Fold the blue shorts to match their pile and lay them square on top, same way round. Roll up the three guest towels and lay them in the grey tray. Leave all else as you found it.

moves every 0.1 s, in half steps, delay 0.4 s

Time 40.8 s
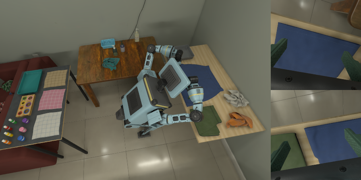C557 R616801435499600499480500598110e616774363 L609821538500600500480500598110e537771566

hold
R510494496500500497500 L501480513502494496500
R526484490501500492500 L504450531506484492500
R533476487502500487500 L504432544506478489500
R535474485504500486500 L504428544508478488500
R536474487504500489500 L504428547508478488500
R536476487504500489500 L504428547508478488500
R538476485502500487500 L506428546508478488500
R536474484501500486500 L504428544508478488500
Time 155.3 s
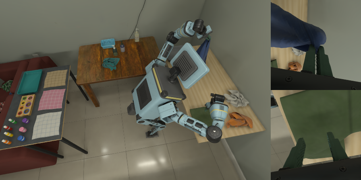C557 R659807392500600500599500516045e628752320 L656702513571570514571429495005e585721546

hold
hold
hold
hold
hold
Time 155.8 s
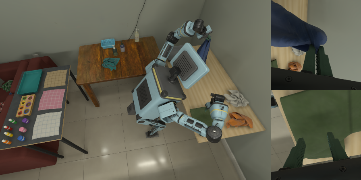C557 R659807392500600500599500515045e628752320 L656702513570570514571429495005e585721547

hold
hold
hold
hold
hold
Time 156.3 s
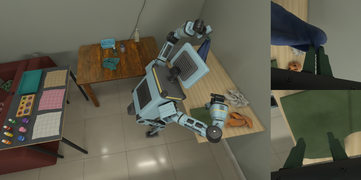C557 R659807392500600500599500515045e628752320 L656702513570570514571429495005e585721547

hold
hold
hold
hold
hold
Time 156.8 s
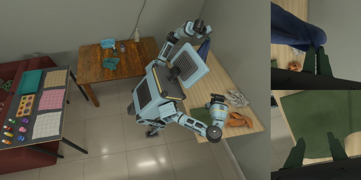C557 R659807392500600500599500515045e628752320 L656702513570570514571429495005e585721547

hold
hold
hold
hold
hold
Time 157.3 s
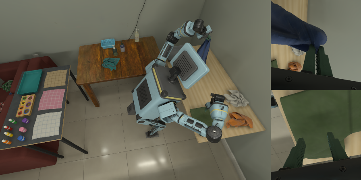C557 R659807392500600500599500515045e628752320 L656702513570570514571429495005e585721547

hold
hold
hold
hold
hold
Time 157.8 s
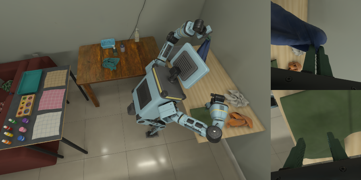C557 R659807392500600500599500516045e628752320 L656702513570570514571429495005e585721547

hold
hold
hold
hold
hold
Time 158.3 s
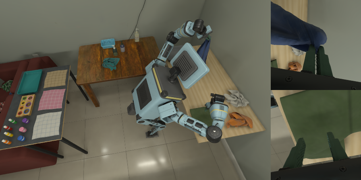C557 R659807392500600500599500515045e628752320 L656702513570570514571429495005e585721547

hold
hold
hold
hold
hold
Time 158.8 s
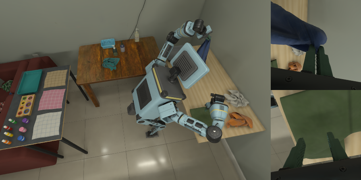C557 R659807392500600500599500515045e628752320 L656702513570570514571429495005e585721547

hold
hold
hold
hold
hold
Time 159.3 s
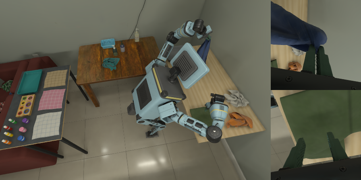C557 R659807392500600500599500515045e628752320 L656702513570570514571429495005e585721547

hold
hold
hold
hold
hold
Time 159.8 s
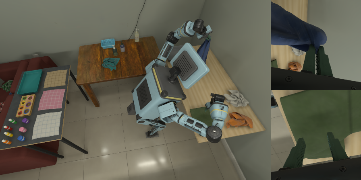C557 R659807392500600500599500515045e628752320 L656702513570570514571429495005e585721547

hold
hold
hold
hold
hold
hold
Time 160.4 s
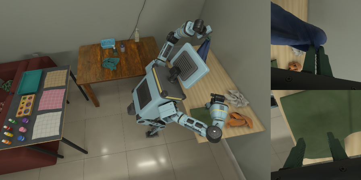C557 R659807392500600500599500515045e628752320 L656702513570570514571429495005e585721547

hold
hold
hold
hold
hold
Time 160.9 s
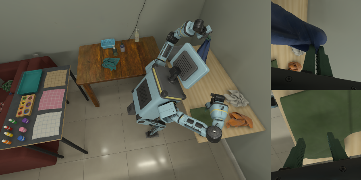C557 R659807392500600500599500516045e628752320 L656702513570570514571429495005e585721547

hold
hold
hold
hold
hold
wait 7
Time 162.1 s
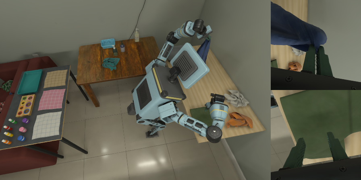C557 R659807392500600500599500515045e628752320 L656702513570570514571429495005e585721547

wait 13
R508488527511500504500
R515476553522500504500
R517472565525498504500
R519474564525498504503
R519474564527500503500
R519472564528500505500e514500519
R519470564528498505500
R519472564527498503500
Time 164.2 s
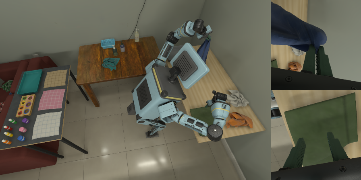C557 R662802403497599515599501516045e632752324 L656702513570570514571429495005e585721547

R517472562527500503500
R517470562527500503503
R519470564527500503500
R520472562525500504500
R515476562522500504500e518502532
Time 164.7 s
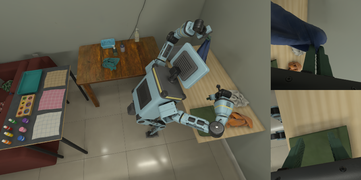C557 R667795421493591540599501517048e636753330 L656702513570570514571429495005e585721547

R510484560518500503500
R510486560515500502500
R510486560515498502500
R510486560514498501500
R510488560514500501500
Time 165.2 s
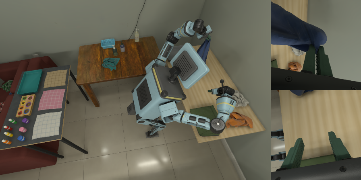C557 R671788436489581558599501517051e640755337 L656702513570570514571429495005e585721547

R509486561515500502500
R509486561515500502503
R510486560515500502500
R512486562515500502500
R512486559515500502500
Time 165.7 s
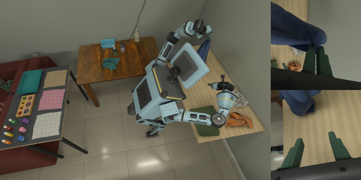C557 R674784453487572569598500518051e645757348 L656702513570570514571429495005e585721546

R510484560515500502500e507510542
R510486560515500502500e507506547
R510486560515500502500
R510488560515500502500
R510484560515500502500
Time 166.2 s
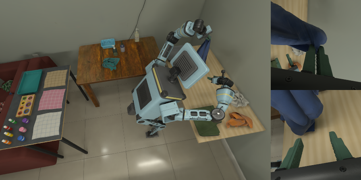C557 R677780470485561578598501519054e649761360 L656702513570570514571429495005e585721546

R512486559515500502500
R511486555514500504500
R505490533508500501500
R501496510
hold
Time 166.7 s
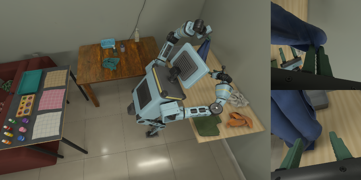C557 R680776487483548586598501519054e651765374 L656702513570570514571429495005e585721547

hold
hold
hold
hold
R500500500
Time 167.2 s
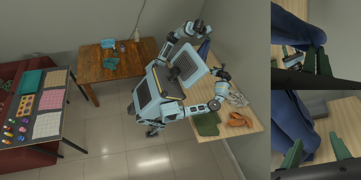C557 R681774495483542589598500519054e651767381 L656702513570570514571429495005e585721547

hold
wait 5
R496508511500500500497
R493514522
R493516528501500501494
R494516527501502501493
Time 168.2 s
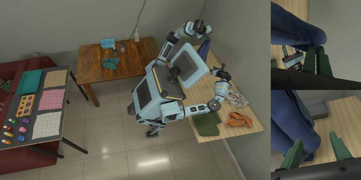C557 R681774495483542589598500519054e651767381 L656702513570570514571429495005e585721547

R491516526
R493516525500500500496
R493516528
R494516527
R493514525
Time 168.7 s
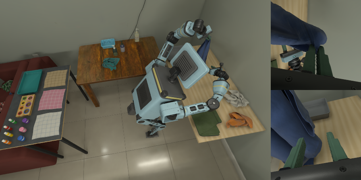C557 R679778501483542589598501519044e650769386 L656702513570570514571429495005e585721547

R494512524
R496512525
R496512525
R494512527
R496512525
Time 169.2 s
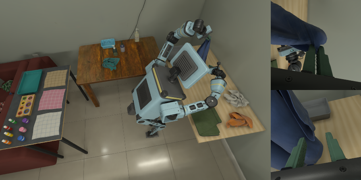C557 R677782508482542589598501519040e649771392 L656702513570570514571429495005e585721547

R494512524
R496510522
R498506513
R498502504
hold
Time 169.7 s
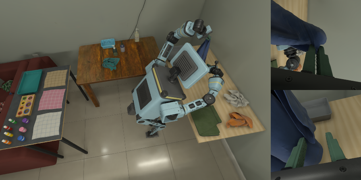C557 R676786515482542589598501519040e647772399 L656702513570570514571429495005e585721547

hold
hold
hold
hold
hold
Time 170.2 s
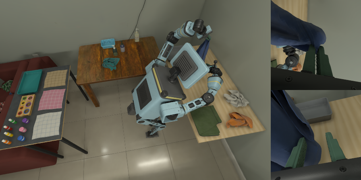C557 R675787518483542589598501519040e646773402 L656702513570570514571429495005e585721547

hold
hold
R500500500500500500487
hold
hold
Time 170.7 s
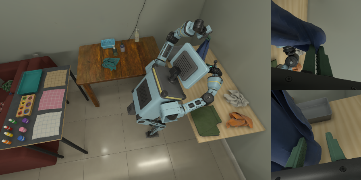C557 R675787518483542589598501519040e646773402 L656702513570570514571429495005e585721547

hold
R500500500500500500487
hold
hold
hold
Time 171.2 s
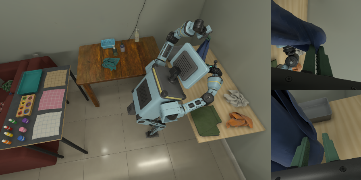C557 R676787518483542589598501519027e646773402 L656702513570570514571429495005e585721547

R500500500500500500487
hold
hold
hold
hold
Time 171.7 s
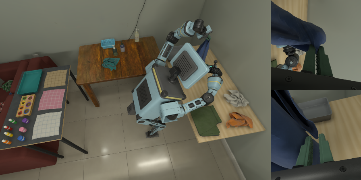C557 R676787518483542589598501519007e646773402 L656702513570570514571429495005e585721547

hold
hold
hold
hold
hold
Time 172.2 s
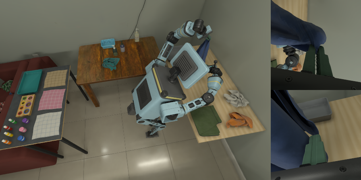C557 R676787518483542589598501519000e646773402 L656702513570570514571429495005e585721547

hold
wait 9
R500498500499500499510
R500498500499500499520
R501498501
R503498500500500500518
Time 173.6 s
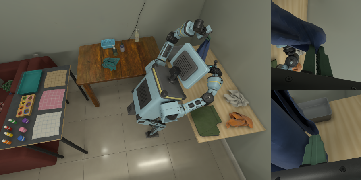C557 R676787518483542589598501519000e646773402 L656702513570570514571429495005e585721547

hold
R500498500
R500500506
R498502513
R498504515
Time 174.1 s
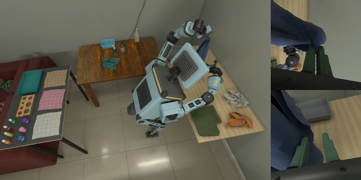C557 R676786518483542589598500519030e646772403 L656702513570570514571429495005e585721547

R496506517
R498506515
R496504514
hold
hold
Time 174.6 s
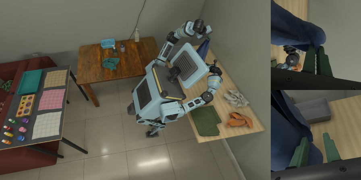C557 R676787520483542589598500519030e645773406 L656702513570570514571429495005e585721547

hold
hold
hold
hold
hold
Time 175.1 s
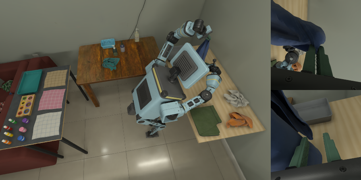C557 R675788523483542589598500519030e644773409 L656702513570570514571429495005e585721547

R500500500
hold
hold
hold
hold
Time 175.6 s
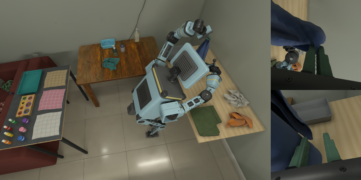C557 R675788523483542589598500519030e644773408 L656702513570570514571429495005e585721547

hold
hold
hold
hold
hold
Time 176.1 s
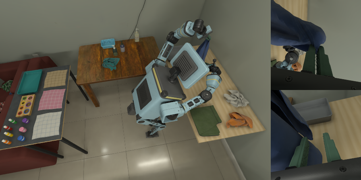C557 R675788523483542589598500519030e644773409 L656702513570570514571429495005e585721547

R500504500506500500503
R499508499511500501504
R499510496513500502500
R499510496513500502500
R497510497513500502500
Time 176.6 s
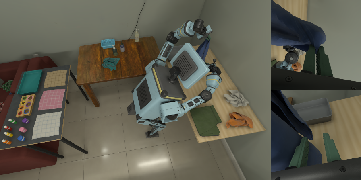C557 R675788523483542589598500519030e644774408 L656702513570570514571429495005e585721547

R499510499513500502504
R500510497513500502500
R497508497513500502500
R500506497
hold
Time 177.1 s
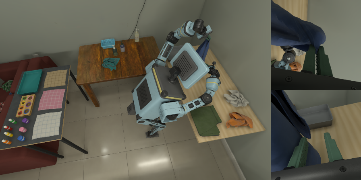C557 R675790522482532593598500519034e645780404 L656702513570570514571429495005e585721547

hold
R499500501
hold
hold
hold
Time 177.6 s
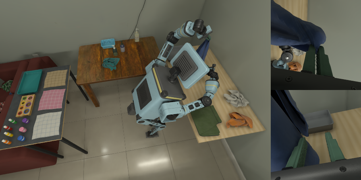C557 R675792521482524595598500518038e646786402 L656702513570570514571429495005e585721547

hold
hold
hold
hold
hold
hold
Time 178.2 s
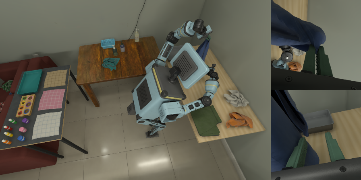C557 R675792522482524595598500518038e646786402 L656702513570570514571429495005e585721547

hold
R504496483
R511494467
R512494460
R511492461
R511492461
R509492462
R509494462
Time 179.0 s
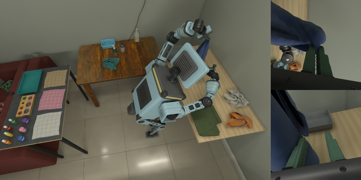C557 R676791518482524595598500518038e647786399 L656702513571570514571429495005e585721547

R511494464e508496469
R503494470e506492468 L499500501500508500500
R494492478500502500500 L500498503500518500500
R491492481 L500498506499520499500
R491494481500502500500 L498498504499520499500
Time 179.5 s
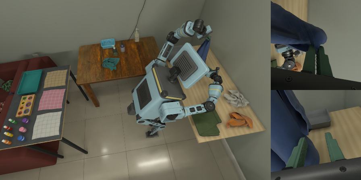C557 R679789507482524595598500518038e650786389 L656702513570570514571429495005e585721547

R493494480500504500500 L498500504500522500500
R491492481500504500500 L500498503501522499500
R491492481 L500498503501520499500
R491494481500502500500 L498498504500520500500
R491494481500504500500 L497500503500520500500
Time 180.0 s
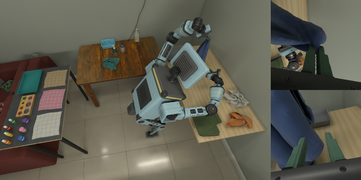C557 R678788501484524596599500517038e651784380 L656702514572570503569429486005e585723549

R491492481500504500500 L497500503499520499500
R491492481 L497498503499522499500
R491494481500502500500 L498498504501522499500
R491494481500504500500 L498500504501520499500
R491492481500504500500 L498498504500520500500
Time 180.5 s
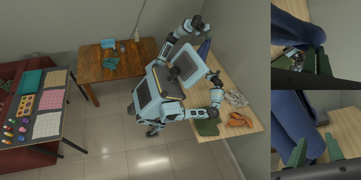C557 R676786495487524596599500513038e651782372 L656702515571570489565429472005e585727552

R491492481 L497498503500520500500
R491494481500502500500 L497500503500520500500e498504504
R493494480500504500500 L498500504500520500500
R491492481500504500500 L496498504501522499500
R491492481 L496498504501522499500
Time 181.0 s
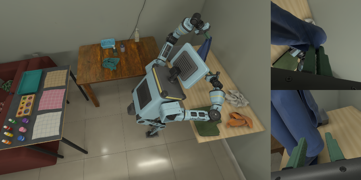C557 R673783490491524597600500510038e651779364 L655702516567569473557429459005e586730554

R490494482500502500500 L498498504500520500500
R491494481500504500500 L497500503500520500500
R493494483 L497500503500518500500
R495496488500502500500 L497498503500512500500
hold
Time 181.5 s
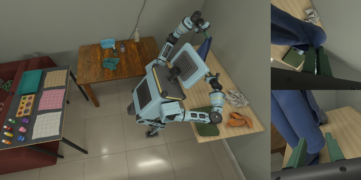C557 R671782485493524597600500507038e650777358 L655702517561569462549429449005e587731555

hold
hold
hold
hold
hold
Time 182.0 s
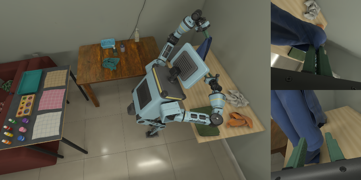C557 R670781481496524597600500505038e649774354 L654702518556570455542429443005e588731554

hold
hold
hold
hold
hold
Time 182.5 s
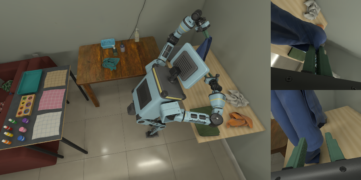C557 R670781481495524597600500505038e649774354 L654702518556570455542429443005e588731554

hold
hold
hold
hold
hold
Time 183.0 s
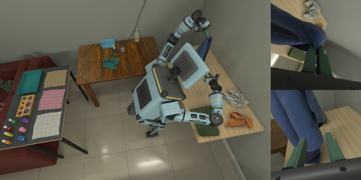C557 R670781481495524597600500505038e649774354 L654702518556570455542429443005e588731554

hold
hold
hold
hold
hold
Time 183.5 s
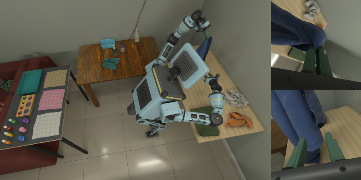C557 R670781481495524597600500505038e650774354 L654702518556570455542429443005e588731554

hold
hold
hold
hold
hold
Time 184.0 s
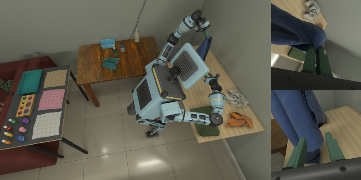C557 R670781481495524597600500505038e649774354 L654702518556570455542429443005e588731554

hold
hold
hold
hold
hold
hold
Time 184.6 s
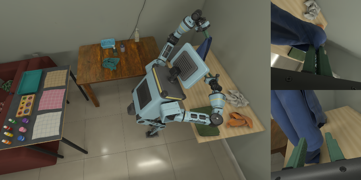C557 R670781481495524597600500505038e649774354 L654702518556570455542429443005e588731554

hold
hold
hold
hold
R502508509500506500500
R503514519500510500497
